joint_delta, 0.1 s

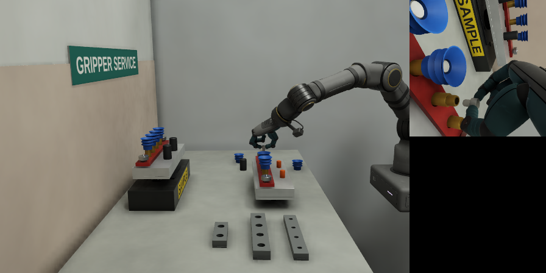R joints -35 40 -7 65 -45 63 40, 592 170 129, -1 -52 -86, 100 -5 1, 3, tips 15 26 91, 15 48 92, 5 37 57. Torso joints 488. Base. Camera 657 1385 413, 9 -98 -20, -100 -9 -3

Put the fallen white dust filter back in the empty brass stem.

R501502499503499496503497t500503499i501497499m500500500
